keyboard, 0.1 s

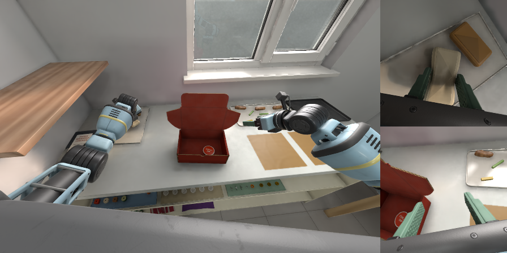R 284 394 417, -30 67 68, 92 1 40, 75. L -359 534 571, -32 88 36, 65 -7 76, 46. Base. Head 5 46. Camera 585, 0 72 69, 100 0 0

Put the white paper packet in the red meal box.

L> x1
